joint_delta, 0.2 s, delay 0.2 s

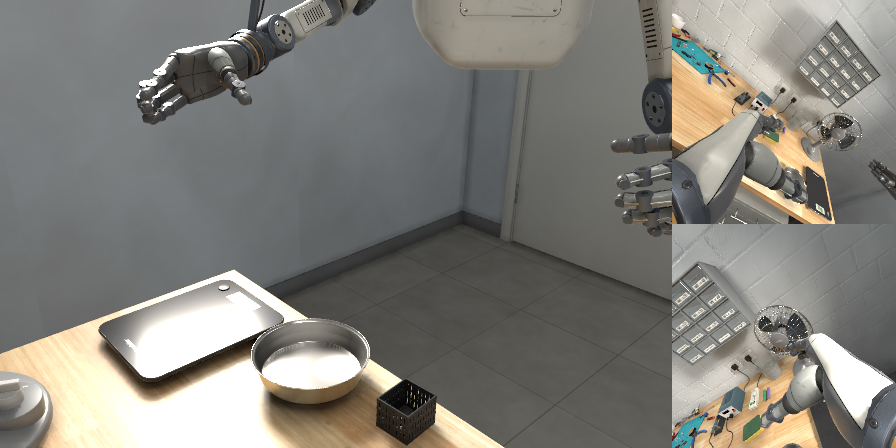R joints -67 5 42 134 66 -2 52, 250 -398 338, 92 22 -32, 24 -97 4, 96, tips 15 -12 123, 21 106 124, 4 106 125, -13 107 122, -28 104 102. L joints 6 13 8 96 87 -78 11, 412 68 314, -26 -94 -22, -97 25 5, 96, tips 15 12 123, 21 -106 124, 4 -106 125, -13 -107 122, -28 -104 102. Torso joints 766. Camera 1006 -165 506, -91 -7 -40, -8 100 -1

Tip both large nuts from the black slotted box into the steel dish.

R503492512510499484505500 L501503499511500500513500 T457
